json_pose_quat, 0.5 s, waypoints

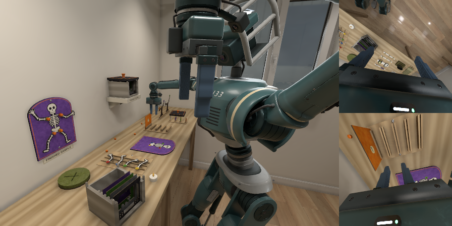R 316 -641 156, 0 1 -100, -90 43 0, 30. L 292 337 474, 0 0 -100, 0 100 0, 110. Base. Camera 370 621 537, -13 -95 -29, -99 13 3
{"right": {"position": [0.316, -0.641, 0.156], "rotation": [0.005, -0.532, 0.847, 0.005], "gripper": 0.030}, "left": {"position": [0.292, 0.337, 0.474], "rotation": [0.000, 0.000, 1.000, 0.000], "gripper": 0.110}, "base": [0.000, 0.000, 0.000]}

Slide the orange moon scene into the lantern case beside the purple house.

{"right": {"position": [0.353, -0.714, 0.154], "rotation": [0.001, -0.538, 0.843, 0.000]}}
